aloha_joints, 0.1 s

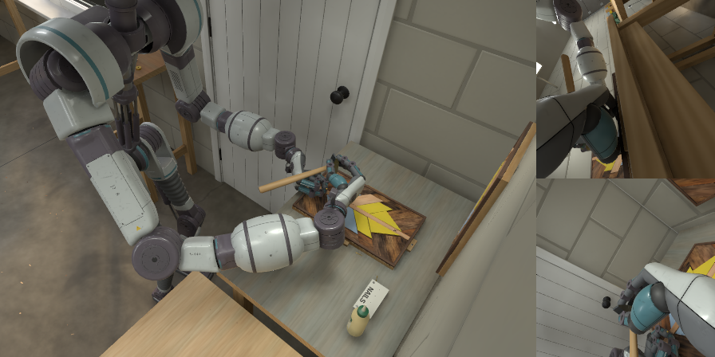R joints 49 21 -45 80 121 -60 16, 628 129 1060, -68 74 -1, 73 67 -12, 12, tips 20 41 153, 34 68 154, 8 79 154. L joints -2 17 -4 108 105 -30 -166, 613 161 897, 100 -5 -7, 3 98 -19, 0, tips 24 -50 133, 28 -64 135, 9 -55 81. Torso joints 557. Base. Camera 787 -750 1897, -27 63 -73, 90 43 3
[-0.031, 0.292, -0.070, 1.878, 1.834, -0.530, -2.898, 0.00, 0.024, -0.050, 0.133, 0.028, -0.064, 0.135, 0.009, -0.055, 0.081, 0.851, 0.362, -0.786, 1.395, 2.105, -1.054, 0.276, 0.10, 0.020, 0.041, 0.153, 0.034, 0.068, 0.154, 0.008, 0.079, 0.154, 0.557, 0.000, 0.000, 0.000]

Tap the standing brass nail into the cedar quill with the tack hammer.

[-0.032, 0.293, -0.069, 1.882, 1.833, -0.529, -2.895, 0.00, 0.025, -0.051, 0.133, 0.028, -0.062, 0.134, 0.009, -0.055, 0.083, 0.851, 0.363, -0.788, 1.396, 2.104, -1.053, 0.282, 0.00, 0.032, 0.077, 0.137, 0.030, 0.052, 0.147, 0.007, 0.060, 0.145, 0.557, 0.000, 0.000, 0.000]
